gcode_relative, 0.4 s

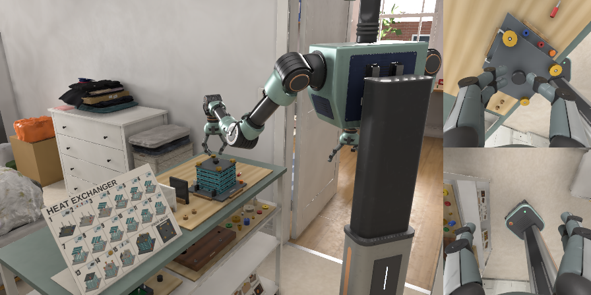R 385 -209 127, -1 0 -100, -64 -77 0, 126, tips 0 -80 143, 12 78 144, -12 79 144. L 555 386 192, 0 0 -100, -35 -94 0, 31, tips 0 24 145, 12 -24 147, -12 -23 146. Base. Camera -944 738 759, 91 -23 -33, -26 -97 -3

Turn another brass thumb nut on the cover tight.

T2 G91 G1 X33.3 Y-3.7 Z-7.5 A-0.1 B-0.4 C45.7 S31.0
